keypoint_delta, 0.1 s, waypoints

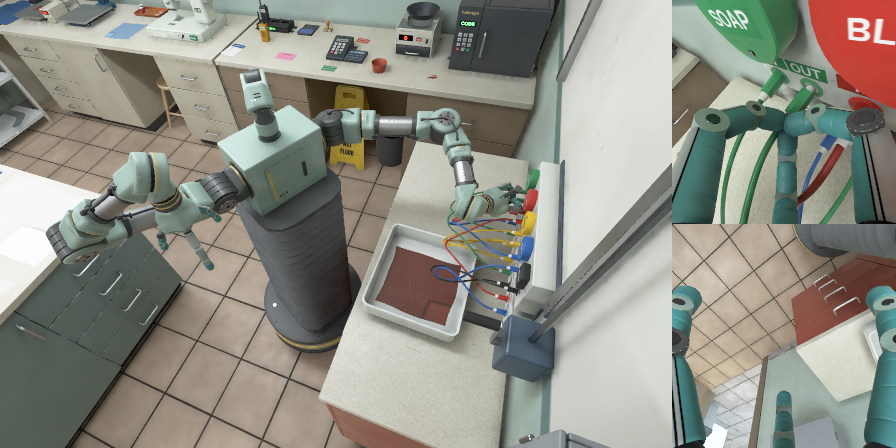R -399 690 493, 0 100 0, 100 0 8, 142, tips 0 -82 147, 71 41 147, -71 41 147. L 510 921 774, 80 41 45, 52 -9 -85, 1, tips 0 9 131, 8 -2 135, -8 -1 135. Base. Camera 1132, -6 79 61, 100 8 0

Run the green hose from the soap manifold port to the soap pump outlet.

R500500500500500501500500501 L502501503505496493511496486t500496497i483507487m517506488 B500500500
